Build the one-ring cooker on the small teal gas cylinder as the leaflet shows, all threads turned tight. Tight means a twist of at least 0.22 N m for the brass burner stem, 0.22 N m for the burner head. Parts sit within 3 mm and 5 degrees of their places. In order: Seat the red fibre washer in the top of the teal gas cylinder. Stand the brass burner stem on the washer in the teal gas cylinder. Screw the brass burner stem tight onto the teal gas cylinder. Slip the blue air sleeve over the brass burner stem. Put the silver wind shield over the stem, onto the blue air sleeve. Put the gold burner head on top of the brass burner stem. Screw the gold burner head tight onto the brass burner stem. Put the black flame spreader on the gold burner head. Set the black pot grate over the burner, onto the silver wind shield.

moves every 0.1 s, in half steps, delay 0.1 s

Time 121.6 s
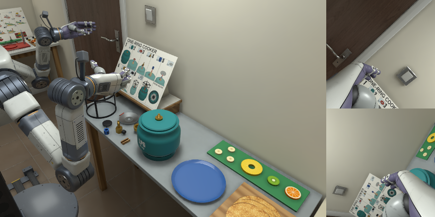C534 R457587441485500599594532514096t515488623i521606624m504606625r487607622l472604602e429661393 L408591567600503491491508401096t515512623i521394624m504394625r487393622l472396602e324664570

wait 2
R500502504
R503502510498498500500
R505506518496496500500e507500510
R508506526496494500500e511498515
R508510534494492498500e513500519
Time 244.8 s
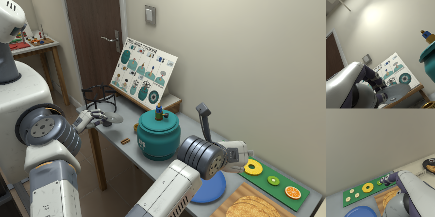C534 R544620378496571570600499506096t515488623i524604625m506606626r490540566l479539560e465612285 L434668483568537564473593475000t514460624i524446625m506445626r490458558l478459552e333660502

L566378472507500490500e580528495
L580390467509500487500e603536486
L590400463511500487500e619534479
L602414458513500485500e630530470
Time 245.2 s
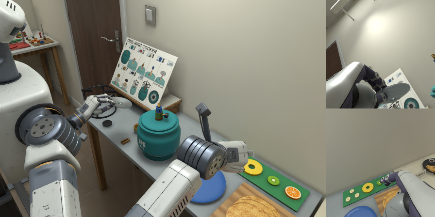C534 R544620378496571570600499506096t515488623i524604625m506606626r490540566l479539560e465612285 L447646478570529566479596480000t514460624i524446625m506445626r490458558l478459552e347664502

L611428453515500485500e636520464
L619448451515502483500e634512460
L621464449517502483500e626502456
L615486453515502483500e608496457
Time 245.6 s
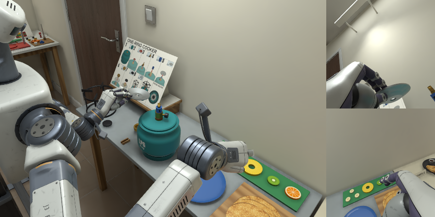C534 R544620378496571570600500506096t515488623i524604625m506606626r490540566l479539560e465611285 L468632470572516568488599489000t514460624i524446625m506445626r490458558l478459552e372669495

L602504458515500483500e590492459
L580524467513502485500t501493498m500505498
L557534475509502489500
L529528486506502496500
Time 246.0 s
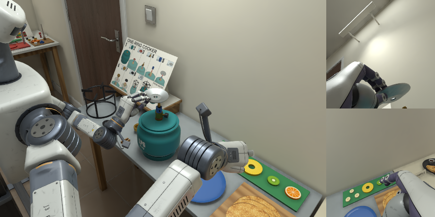C534 R544620378496571570600500506096t515488623i524604625m506606626r490540566l479539560e465612285 L487633462573502569498600499000t514460624i524446625m506445626r490458558l478459552e390668487

L510512495502500498500
hold
hold
hold
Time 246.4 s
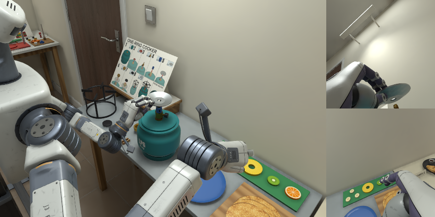C534 R544620378496571570600500506096t515488623i524604625m506606626r490540566l479539560e465612285 L489635461573500568500600500000t514460625i524446625m506445626r490458558l478459552e393668485

hold
hold
L500500500
hold
hold
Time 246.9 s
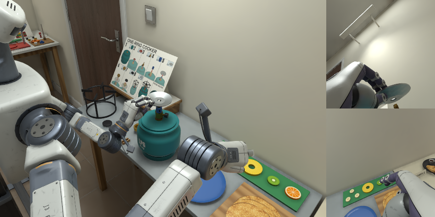C534 R544620378496571570600500506096t515488623i524604625m506606626r490540566l479539560e465612285 L489635461573500568500600500000t514460625i524446625m506445626r490458558l478459552e393668485

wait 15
L500500500498500498500
L500502500496500496500
L500514500494500496500
L498528502492500496500
L498536500
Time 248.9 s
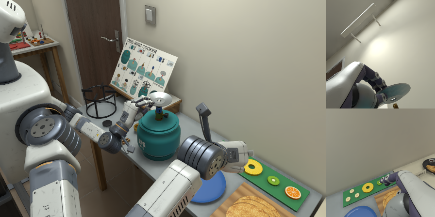C534 R544620378496571570600500506096t515488623i524604625m506606626r490540566l479539560e465612285 L489636461573501568501600498000t514460625i524446625m506445626r490458558l478459552e393669484

L500532500
L500520500
Li499504499m500505497
hold
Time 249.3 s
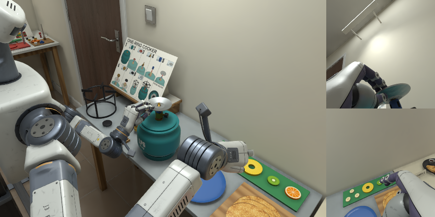C534 R544620378496571570600500506096t515488623i524604625m506606626r490540566l479539560e465612285 L489642462573502568502600495000t514460625i524446625m506445626r490458558l478459552e391670483

hold
hold
hold
hold
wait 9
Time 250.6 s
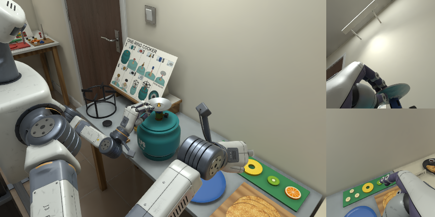C534 R544620378496571570600500506096t515488623i524604625m506606626r490540566l479539560e465612285 L489642462573502568502600495000t515460625i524446626m507445625r490458558l478459552e391670483

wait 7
Lt501494498i499503499m499504498
Lt500498500i500501500m500501500
Lt500501500i500499500m500499500
Lt500503500i500497500m500497500
Lt500505500i500495500m500495500
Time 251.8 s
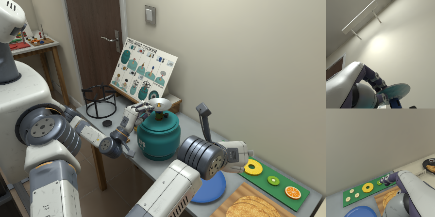C534 R544620378496571570600500506096t515488623i524604625m506606626r490540566l479539560e465612285 L489642462573502568502600495001t514461625i524445626m507444626r490458558l478459552e391670483

Lt500512499i500489499m500489499r500500502l500501502
Lt500509500i500492500m500492500l501503503
Lt501505500i500495500m500496500r500501506l501502504
Ll501502503
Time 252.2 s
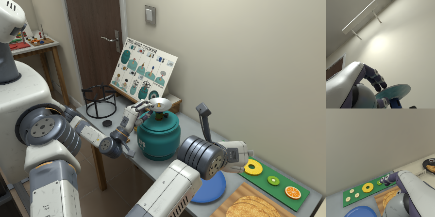C534 R544620378496571570600500506096t515488623i524604625m506606626r490540566l479539560e465612285 L489642462573502568502600495021t514471624i524436625m506435625r490458559l478460554e391670483

Lr500500503l500500502
Lr500500502l500500502
Lr500500502
L500500498l500500502
L494500492
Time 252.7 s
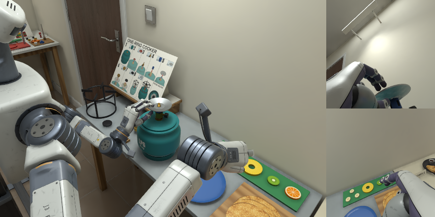C534 R544620378496571570600500506096t515488623i524604625m506606626r490540566l479539560e465612285 L489642462573502568502600495022t515472625i524435626m506435625r490459565l479461558e391670483

L485500487r500501501
L472496476
L464492468e492508494
L458486460e491508490
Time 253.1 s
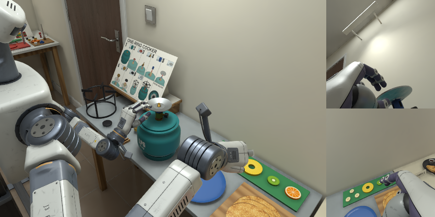C534 R544620378496571570600500506096t515488623i524604625m506606626r490540566l479539560e465612285 L486642458573502568502600495022t515472625i524435626m506435625r490460566l478461559e390671482

L458482462e491508490
L470486472
hold
hold
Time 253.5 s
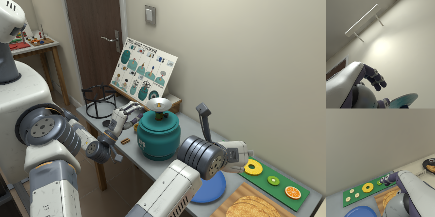C534 R544620378496571570600499506096t515488623i524604625m506606626r490540566l479539560e465612285 L479639452573502568502600495022t515472625i524435626m506435625r490460566l478461559e389673480

hold
hold
L500498500
hold
hold
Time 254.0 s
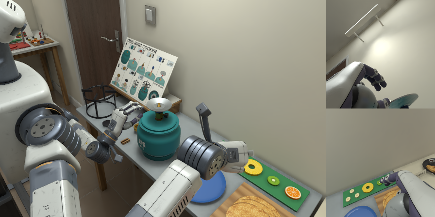C534 R544620378496571570600500506096t515488623i524604625m506606626r490540566l479539560e465612285 L479639452573502568502600495022t515472625i524435626m506435625r490460566l478461559e389673480

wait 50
Lt500505501i500493502m499504497
Lt499518502i497479502m499517484
Lt500531500i496468500m499520468
Lt500533497i492469496m500514462
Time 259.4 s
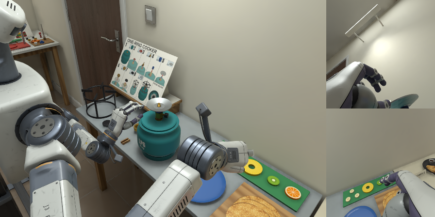C534 R544620378496571570600500506096t515488623i524604625m506606626r490540566l479539560e465612285 L479639452573502568502600495030t515478626i523426628m506442619r490460566l478461559e389673480

Lt501523496m500503470
Lm501500484
Lt500504499m501501492
hold
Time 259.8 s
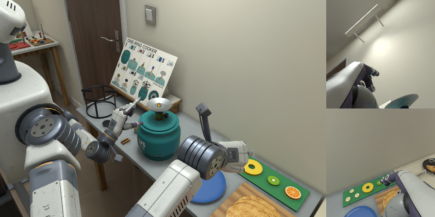C534 R544620378496571570600500506096t515488623i524604625m506606626r490540566l479539560e465612285 L479639452573502568502600495070t515511623i515396624m506455578r490460566l478461559e389673480

hold
hold
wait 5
L489484517494500500500t500487501i500508501
L478470535484500503500t500483501i500512501
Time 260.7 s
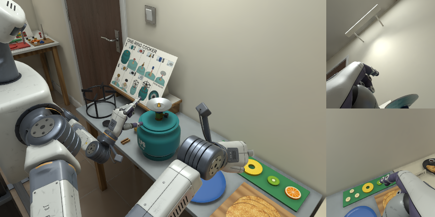C534 R544620378496571570600500506096t515488623i524604625m506606626r490540566l479539560e465612285 L479639452573502568502600495071t515512623i515395624m506457575r490460566l478461559e389673480

L468470562465502510500t500485501i500512501
L467484580447502515500t500494500i500507499e457506519
L468502594435504520500t500495500i500499500e451508517
L470514598431504520500t500491500i500504500m500500497r500500497l501499498e451506517
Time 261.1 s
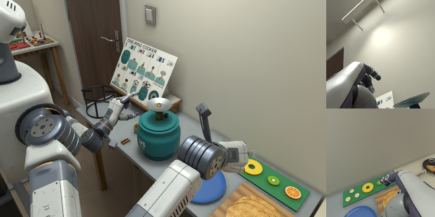C534 R544620378496571570600500506096t515488623i524604625m506606626r490540566l479539560e465612285 L474635462573519566497597476047t515495624i515410626m506457575r490460566l478461559e383673483

L470528600429502520500t500498500i500501500m500500499r500499500l501500500e449506517
L472538600429502522500t500496500i500506500m500500499r500499499l500500499e451500519
L476552598429502522500t500503500i500499500m500500502r500500501l500500501e447498521
L478564596429504522500t500504500i500500499l500500501e445494523
